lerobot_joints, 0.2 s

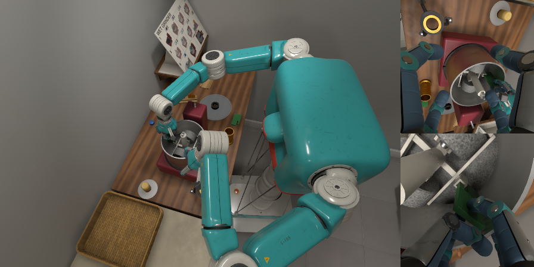R joints 80 20 -67 59 79 -89 72, 549 -66 1044, 1 1 -100, 95 -33 1, 18, tips 0 24 85, 8 0 123, 0 55 124, -8 0 123. L joints 81 55 -55 123 85 -94 -56, 412 150 1200, 29 -10 -95, 74 65 16, 73, tips 0 43 123, 43 0 123, 0 -43 123, -43 0 123. Torso joints 579. Base. Camera 343 433 1885, 7 -52 -85, -100 -5 -5
{"right_j1.pos": 79.6, "right_j2.pos": 20.0, "right_j3.pos": -66.7, "right_j4.pos": 59.3, "right_j5.pos": 79.2, "right_j6.pos": -89.2, "right_j7.pos": 72.0, "right_grip.pos": 15, "right_thumb_x.pos": 0.0, "right_thumb_y.pos": 23.7, "right_thumb_z.pos": 85.3, "right_index_x.pos": 8.2, "right_index_y.pos": 0.0, "right_index_z.pos": 123.3, "right_middle_x.pos": 0.0, "right_middle_y.pos": 55.4, "right_middle_z.pos": 123.6, "right_ring_x.pos": -8.3, "right_ring_y.pos": 0.0, "right_ring_z.pos": 123.3, "left_j1.pos": 81.2, "left_j2.pos": 55.1, "left_j3.pos": -55.0, "left_j4.pos": 123.1, "left_j5.pos": 85.3, "left_j6.pos": -94.2, "left_j7.pos": -56.1, "left_grip.pos": 58, "left_thumb_x.pos": 0.0, "left_thumb_y.pos": 43.1, "left_thumb_z.pos": 123.1, "left_index_x.pos": 43.2, "left_index_y.pos": 0.0, "left_index_z.pos": 123.0, "left_middle_x.pos": 0.0, "left_middle_y.pos": -43.1, "left_middle_z.pos": 123.0, "left_ring_x.pos": -42.9, "left_ring_y.pos": 0.0, "left_ring_z.pos": 123.0, "t1.pos": 578.5, "forward.pos": 0.0, "left.pos": 0.0, "turn_left.pos": 0.0}

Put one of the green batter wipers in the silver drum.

{"right_j1.pos": 78.8, "right_j2.pos": 19.5, "right_j3.pos": -67.1, "right_j4.pos": 58.7, "right_j5.pos": 78.6, "right_j6.pos": -88.4, "right_j7.pos": 71.7, "right_grip.pos": 15, "right_thumb_x.pos": 0.0, "right_thumb_y.pos": 23.7, "right_thumb_z.pos": 85.3, "right_index_x.pos": -4.5, "right_index_y.pos": 0.0, "right_index_z.pos": 116.2, "right_middle_x.pos": 0.0, "right_middle_y.pos": 54.9, "right_middle_z.pos": 123.5, "right_ring_x.pos": 5.5, "right_ring_y.pos": 0.0, "right_ring_z.pos": 115.4, "left_j1.pos": 81.2, "left_j2.pos": 55.1, "left_j3.pos": -55.0, "left_j4.pos": 123.1, "left_j5.pos": 85.3, "left_j6.pos": -94.2, "left_j7.pos": -56.1, "left_grip.pos": 58, "left_thumb_x.pos": 0.0, "left_thumb_y.pos": 43.8, "left_thumb_z.pos": 123.0, "left_index_x.pos": 43.6, "left_index_y.pos": 0.0, "left_index_z.pos": 122.9, "left_middle_x.pos": 0.0, "left_middle_y.pos": -42.9, "left_middle_z.pos": 123.0, "left_ring_x.pos": -43.7, "left_ring_y.pos": 0.0, "left_ring_z.pos": 123.0, "t1.pos": 578.5, "forward.pos": 0.0, "left.pos": 0.0, "turn_left.pos": 0.0}
